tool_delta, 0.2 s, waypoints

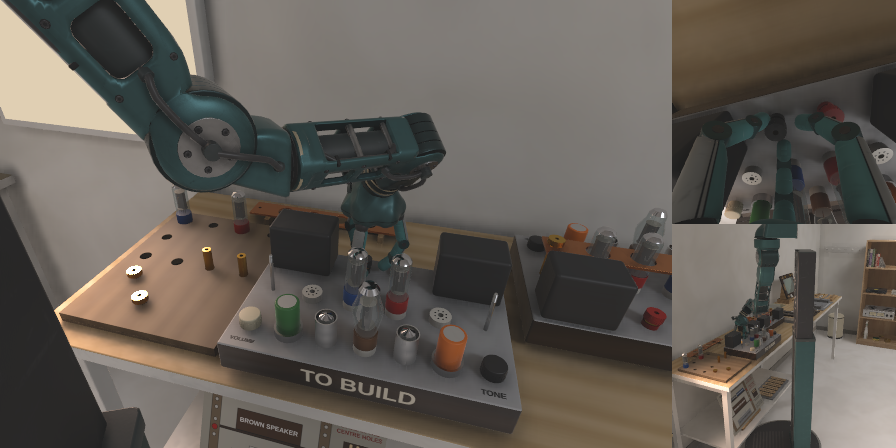R 65 410 547, 0 100 0, 52 0 -85, 33, tips 0 -28 154, 20 12 153, -20 11 153. Base. Camera 497, 1 52 85, 100 -2 0

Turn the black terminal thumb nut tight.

R518497501500500500497t500504499i499500500m501500500 B500500500
